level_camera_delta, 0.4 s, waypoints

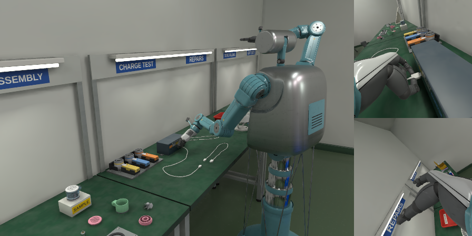R 468 -26 1879, -76 -4 65, 65 0 76, 96, tips 15 -12 123, 21 106 124, 4 106 125. L 5 630 1585, -43 88 21, 45 1 89, 4, tips 15 -34 106, 18 -60 109, 6 -45 62. Base. Camera 656, -1 26 96, 100 2 0

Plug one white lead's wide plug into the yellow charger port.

R498501501500500500500 L488498510502500501496t506476484i506525480m500500500 B500500500
